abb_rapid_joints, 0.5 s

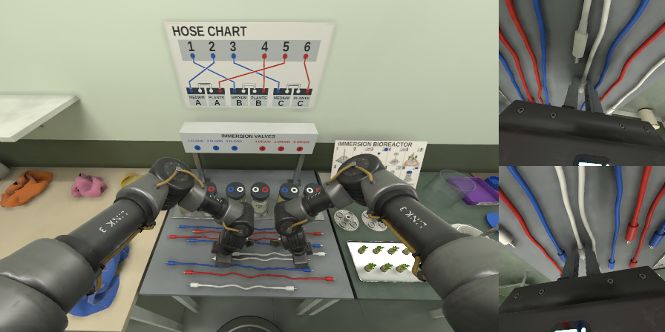R joints 73 7 -132 94 -68 -19 94, 387 -210 15, -1 -34 -94, 100 -2 0, 13. L joints 72 -6 -131 84 -70 -13 95, 392 120 15, 0 34 -94, -100 2 0, 13. Torso joints 882. Base. Head 0 45. Camera 131 0 781, 71 0 -70, 0 -100 0
T_ROB_R: MoveAbsJ [73.4,6.8,-132.4,94.1,-67.6,-18.9,94.1], vmax, fine, tool0;
T_ROB_R: g_MoveTo 13.0;
T_ROB_L: MoveAbsJ [72.2,-5.7,-130.8,84.4,-70.2,-12.9,95.3], vmax, fine, tool0;
T_ROB_L: g_MoveTo 13.0;
Set_torso [882.4];
Set_base [0.0,0.0,0.0];
Set_head [-0.1,44.8];

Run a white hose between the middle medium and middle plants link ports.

T_ROB_R: MoveAbsJ [75.9,7.9,-130.5,99.1,-69.2,-19.1,97.4], vmax, fine, tool0;
T_ROB_R: g_MoveTo 0.0;
T_ROB_L: MoveAbsJ [74.7,-4.8,-128.5,89.0,-72.0,-12.9,98.5], vmax, fine, tool0;
T_ROB_L: g_MoveTo 0.0;
Set_base [0.1,0.0,0.0];
